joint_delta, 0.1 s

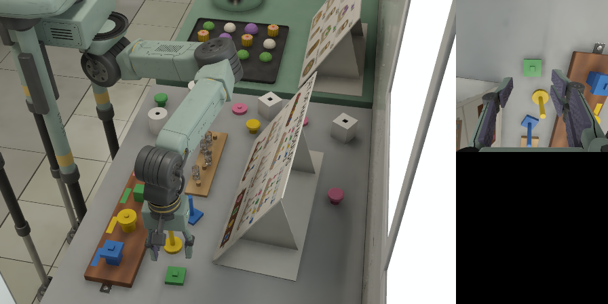R joints 13 107 90 86 73 91 -15, 525 -473 105, 0 0 -100, -100 -10 0, 58. Torso joints 606. Base. Camera 819 -1155 1081, -17 70 -69, 98 21 -2

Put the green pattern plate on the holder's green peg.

R497476523521526469489497 B500500500
